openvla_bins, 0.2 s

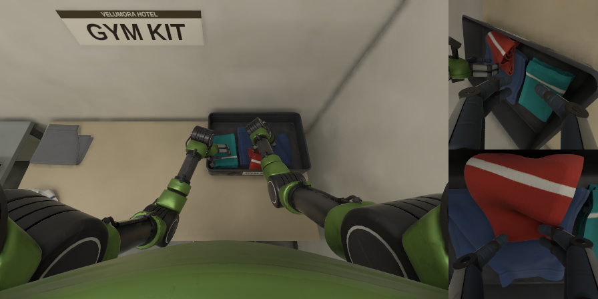R 210 -2 1055, -1 44 90, -100 8 -5, 49, tips 0 -34 145, 12 33 146, -12 33 147. L -5 27 948, 60 20 78, -76 45 47, 36, tips 0 27 146, 12 -26 146, -12 -26 147. Base. Head 0 64. Camera 1028, 0 -44 -90

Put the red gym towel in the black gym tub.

128 130 130 128 135 136 101 128 128 128 128 128 128 128 128 128 128 128 128 128 128 128 73 128 128 128 128 128 128 128 128 128 128 128 128 128 128
